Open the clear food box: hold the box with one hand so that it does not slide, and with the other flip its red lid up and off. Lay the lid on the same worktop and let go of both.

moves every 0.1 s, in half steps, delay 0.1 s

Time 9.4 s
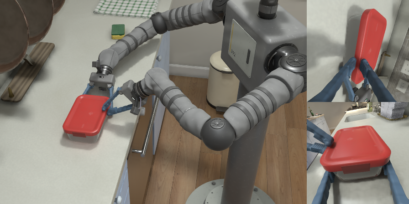C541 R441791567482533407402500519121e507763690 L455779556425565514437424512011e549733477

L499506460
R508514497504498504500 L493510455
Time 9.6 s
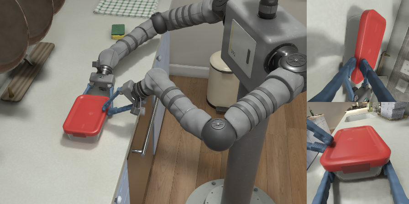C541 R441791567483533407402499518121e507763690 L455778555425564514437424512017e550733476

R506514498 L494508469
hold
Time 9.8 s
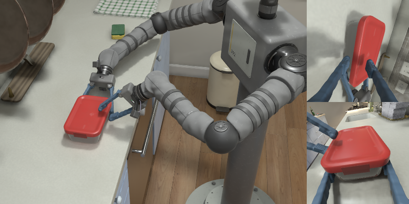C541 R441791567483533407402499518121e507763690 L455779551425564514437423512042e551733474

L499504492
hold
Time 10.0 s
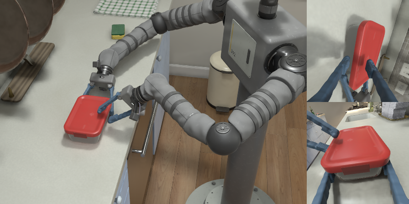C541 R441791567483533407402499518121e507763690 L454780549425564514437423512042e552734473

hold
hold
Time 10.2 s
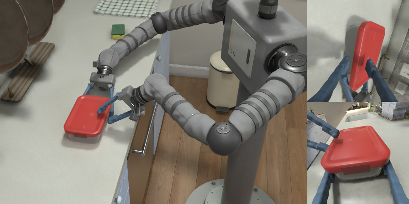C541 R441791567483533407402499518121e507763690 L454780549425564514437423512042e553734473

L490498501500502500500
L482496503
L482488503500504500500
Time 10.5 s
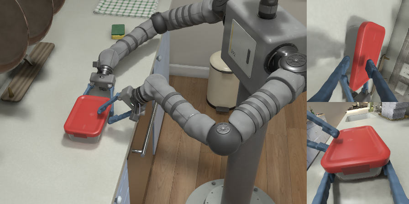C541 R441791567483533407402499518121e507763690 L454780549425564514437423512042e553734473

L488478503
L494472500
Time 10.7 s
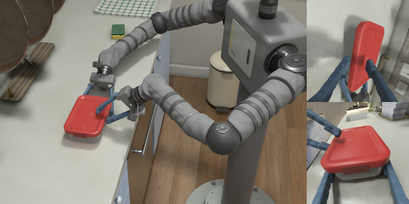C541 R441791567483533407402499518121e507763690 L452779549425564515437423512042e552733473

L496470500
L494470500
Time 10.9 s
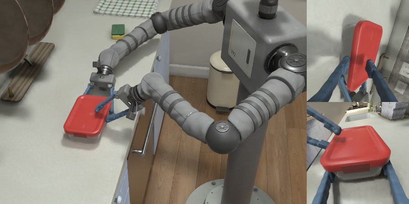C541 R441791567483533407402499518121e507763690 L452777549425565515437424513042e552732473

L492472499
L492476499
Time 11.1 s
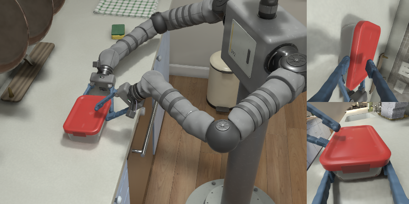C541 R441791567482533407402499518121e507763691 L452776549425565515436424513042e552731473

hold
hold
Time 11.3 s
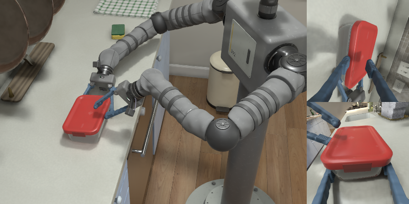C541 R441791567483534407402499518121e507763690 L451773549425565515437424513042e551730473

L500498500
hold
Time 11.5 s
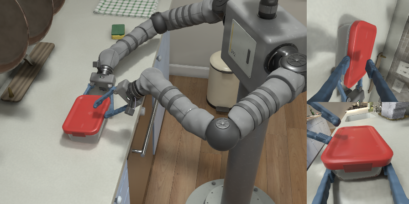C541 R441791567483533407402499518121e507763690 L451773549425564515437424513042e551729473

hold
L492498501
L486494503
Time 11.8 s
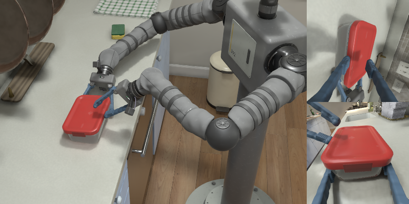C541 R441791567483533407402499518121e507763690 L451773549425564515437423513042e551729473

L475492506
L469492506
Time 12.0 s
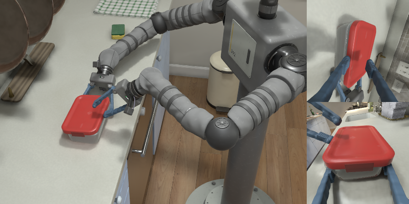C541 R441791567483533407402499518121e507763690 L450772550425564515437424513042e551729474

L463494507
L465498507
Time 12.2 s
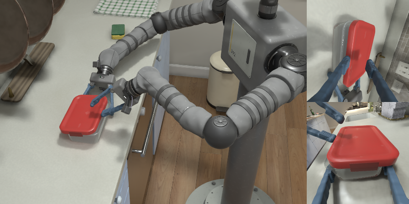C541 R441791567483534407402499518121e507763690 L448771550425564515437424513042e550729475

L476510504
L490522501
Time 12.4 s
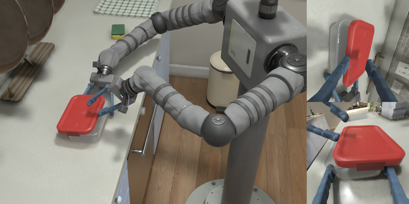C541 R441791567483534407402499518121e507763690 L445771551425564515437424513042e548729477

L494532502
L492534501
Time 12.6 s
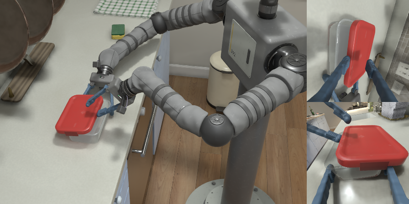C541 R441791567483534407402499518121e507763690 L444773551425565515437424513042e548729477

L482532503
L476530504
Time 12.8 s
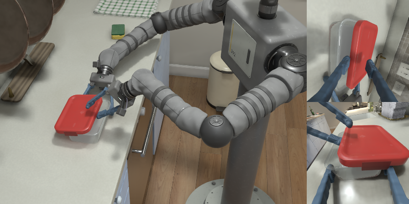C541 R441791567483534407402499518121e507763690 L444775551425564515437424513042e547731478

L480520502
hold
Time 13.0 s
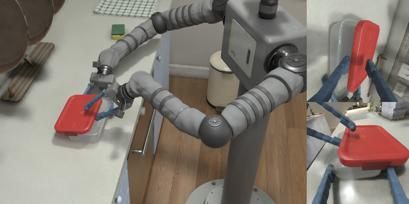C541 R442791567483534407402499518121e507763690 L442778551425564515437424513042e547732479

L494504502
L498502500500500500460
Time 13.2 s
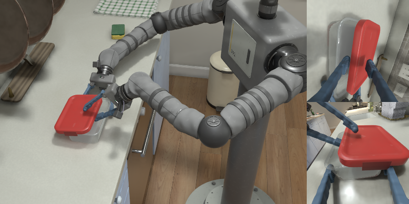C541 R442791567483534407402499518121e507763690 L441778551425564515437424513042e546733480

L498502500500500500460
L500500500500500500460
